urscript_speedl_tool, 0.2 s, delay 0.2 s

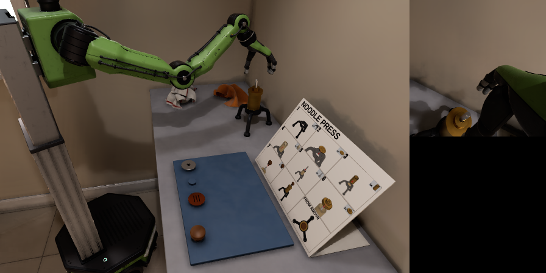R 226 427 1079, 0 100 4, 99 -1 13, 84, tips 15 -3 125, 21 96 126, 4 96 125, -12 97 122. Base. Camera 701, 0 58 81, 100 0 0

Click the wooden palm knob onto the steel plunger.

speedl(in_tool([-0.002, 0.001, -0.003, 0.00, -0.02, 0.00]), a=5)
rq_move(31)
set_thumb([0.000, 0.000, 0.000])
set_index([0.000, 0.000, 0.000])
set_middle([0.000, 0.000, 0.000])
set_ring([0.000, 0.000, 0.000])
set_base([0.000, 0.000, 0.00])
